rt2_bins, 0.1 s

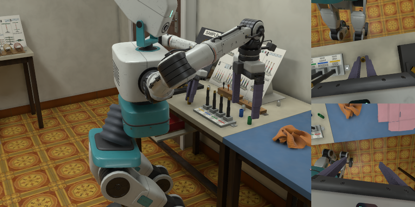R 306 -404 243, 0 0 -100, 0 -100 0, 128. L 330 216 27, -25 -6 -97, -25 97 0, 18. Base. Camera -241 -1393 718, 22 90 -39, 97 -24 -2

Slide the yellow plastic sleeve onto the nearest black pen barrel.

0 128 128 128 128 128 128 0 129 126 138 128 128 128 254 128 128 128
